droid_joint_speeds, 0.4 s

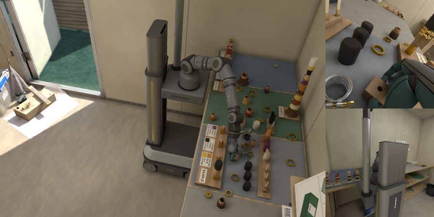R joints 31 55 -31 76 -2 22 69, 406 -501 6, 27 -7 -96, -26 -97 0, 19, tips 14 17 90, 14 61 91, 5 37 55. Torso joints 459. Base. Camera 268 -1530 1318, -18 69 -70, 97 25 1

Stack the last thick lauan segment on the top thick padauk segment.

[-0.18, -0.50, -0.10, 0.27, -0.08, 0.22, -0.09, 0.94, 0.000, 0.000, 0.000, 0.000, 0.000, 0.000, 0.000, 0.003, -0.005, 0.000, 0.000, 0.000, 0.000]
